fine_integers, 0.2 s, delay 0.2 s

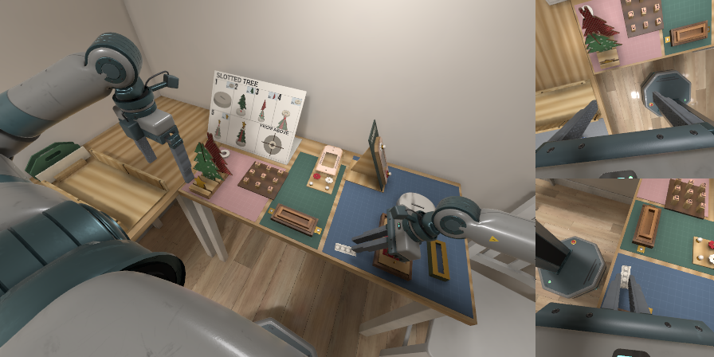R 486 -51 57, -11 48 -87, 97 22 0, 17. L 325 461 262, 0 0 -100, 0 -100 0, 128. Base. Camera 121 41 670, 56 33 -76, 51 -86 0
48593,-5115,5660,-16849,-21127,-4429,1724,32484,46084,26234,31399,1,-33,12800,0,0,0

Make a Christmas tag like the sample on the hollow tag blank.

48564,-5071,4863,-16868,-21124,-4439,1724,32482,46058,26250,31409,2,-23,12800,-6,14,4
